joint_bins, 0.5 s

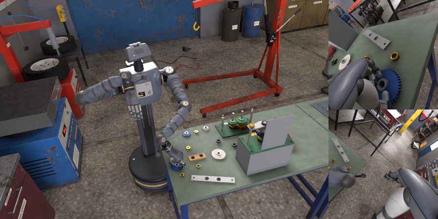R joints 116 39 -76 108 -96 99 -112, 492 -128 411, 0 0 -100, 100 0 0, 96, tips 15 -12 123, 21 106 124, 4 106 125, -13 107 122, -28 104 102. L joints 71 2 -90 59 38 -91 108, 643 38 5, 0 0 -100, -68 -73 0, 21, tips 17 -22 106, 17 -72 107, 6 -44 74, -10 -41 66, -22 -39 59. Torso joints 715. Base. Camera 1597 -272 1230, -77 21 -60, 33 94 -9

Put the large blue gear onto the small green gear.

128 128 128 128 128 128 128 255 128 128 128 128 128 128 128 128 128 128 128 128 128 128 128 128 128 128 128 128 128 128 0 129 117 124 130 140 123 128 128 127 128 128 127 129 128 127 128 128 128 128
